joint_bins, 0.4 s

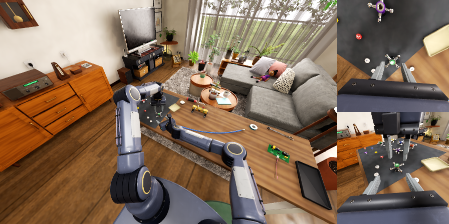R joints -13 103 58 67 22 -24 73, 514 390 54, 45 80 -41, 87 -49 0, 72. L joints 29 52 15 58 -35 68 -150, 578 460 71, -1 0 -100, 62 -79 0, 46. Torso joints 521. Camera 44 73 736, 60 33 -72, 50 -87 2

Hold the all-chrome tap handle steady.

128 128 128 128 128 128 128 167 129 130 127 131 128 123 131 108 128
